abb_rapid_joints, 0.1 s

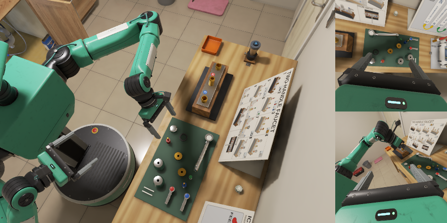R joints 61 39 -24 142 -92 70 33, 389 -54 1180, 27 90 -35, 91 -36 -23, 110. L joints 93 51 -76 122 -106 83 67, 575 174 1048, 51 -17 -85, -11 -99 13, 110. Torso joints 564. Base. Camera 798 -145 1937, -24 38 -90, 91 40 -7
T_ROB_R: MoveAbsJ [60.8,38.9,-24.4,142.0,-92.1,70.1,33.5], vmax, fine, tool0;
T_ROB_R: g_MoveTo 110.0;
T_ROB_L: MoveAbsJ [92.7,50.5,-76.0,121.8,-106.0,83.3,67.2], vmax, fine, tool0;
T_ROB_L: g_MoveTo 110.0;
Set_torso [564.0];
Set_base [0.0,0.0,0.0];

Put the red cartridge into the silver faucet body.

T_ROB_R: MoveAbsJ [60.7,38.9,-24.4,142.1,-92.2,70.0,33.4], vmax, fine, tool0;
T_ROB_L: MoveAbsJ [97.0,48.6,-84.4,122.6,-107.5,83.2,74.2], vmax, fine, tool0;
Set_torso [564.9];
Set_base [-0.1,-0.2,0.0];
